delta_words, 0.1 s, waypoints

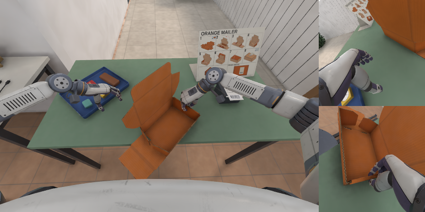R 148 565 383, 5 100 0, -98 5 -17, 0, tips 9 39 122, 18 54 123, 6 45 63, -10 43 55, -22 42 51. L -238 510 378, 19 98 -7, -78 11 -61, 82, tips 15 2 124, 21 -95 125, 4 -95 126, -13 -96 122, -27 -93 108. Base. Head 0 55. Camera 1404, 0 82 58, 100 0 0

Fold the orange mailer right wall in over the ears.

R right 2 cw 8t511525488i503477488r500499501l500500500 L left 1 close 1t500500500i500500500m500501500r500501500l499497499 B500500501
